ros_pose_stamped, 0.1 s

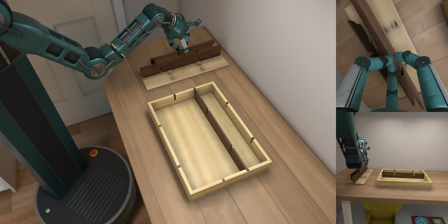R 369 512 121, 20 21 -96, -18 -95 -25, 0, tips 0 -5 149, 11 7 152, -6 3 151. Base. Camera 790 -342 846, -34 55 -76, 88 47 -6
pose: {position: {x: 0.3687, y: 0.5120, z: 0.1207}, orientation: {x: -0.984, y: 0.100, z: -0.089, w: 0.117}}
gripper: {position: 0.0000}
thumb: {thumb_x: 0.0000, thumb_y: -0.0051, thumb_z: 0.1486}
index: {index_x: 0.0115, index_y: 0.0066, index_z: 0.1522}
middle: {middle_x: -0.0057, middle_y: 0.0033, middle_z: 0.1513}
base: {forward: 0.0000, left: 0.0000, turn_left: 0.000}

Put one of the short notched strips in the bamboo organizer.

pose: {position: {x: 0.3685, y: 0.5122, z: 0.1259}, orientation: {x: -0.984, y: 0.100, z: -0.088, w: 0.116}}
gripper: {position: 0.0384}
thumb: {thumb_x: 0.0000, thumb_y: 0.0188, thumb_z: 0.1306}
index: {index_x: -0.0267, index_y: -0.0159, index_z: 0.1161}
middle: {middle_x: 0.0289, middle_y: -0.0167, middle_z: 0.1157}
